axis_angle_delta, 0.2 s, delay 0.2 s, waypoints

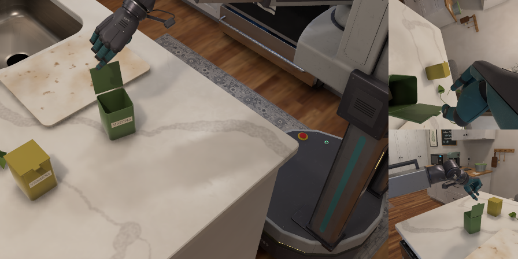R 333 748 232, 39 37 -84, -47 87 16, 16, tips 15 23 122, 15 72 123, 7 37 87, -9 31 79, -18 32 70. Camera -460 1223 991, 47 -47 -75, -70 -72 2

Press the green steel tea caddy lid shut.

position: 3.2 -1.0 -2.0; rotation: 0.94 -0.27 -0.20 0.5; gripper: 1.6; thumb: 0.0 0.0 0.0; index: 0.0 0.0 0.0; middle: 0.0 0.0 -0.1; ring: 0.0 0.0 -0.1; little: 0.0 0.0 0.1
